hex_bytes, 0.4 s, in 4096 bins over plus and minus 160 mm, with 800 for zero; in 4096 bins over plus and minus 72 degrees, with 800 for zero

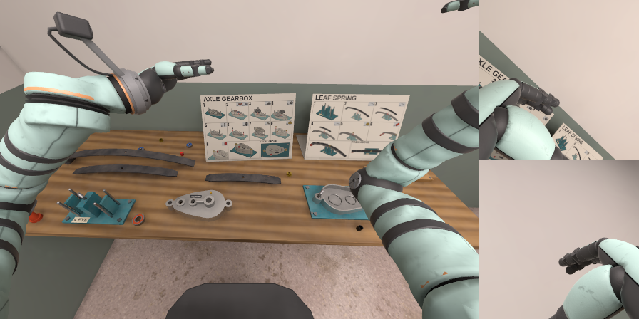R 380 2 367, -18 15 97, 89 -40 22, 81, tips 13 -10 103, 18 89 104, 3 90 105. L -59 100 321, 98 -10 17, 14 -23 -96, 81, tips 13 10 103, 18 -89 104, 3 -89 105. Base. Head 0 41. Camera 590, 0 72 69, 100 0 0

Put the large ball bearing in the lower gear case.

30120BC34B476DF5AF0008008008008008008008008008007FD8057FF800800800000800800800800800800800800800800800800800800
